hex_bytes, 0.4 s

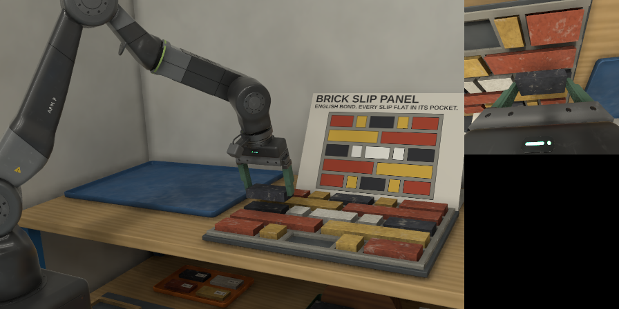R 62 341 1173, 15 96 25, -85 0 52, 97. Base. Camera 440, -1 22 98, 100 6 0

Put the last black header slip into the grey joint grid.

A903EC7767EA7FD7E3352800800800
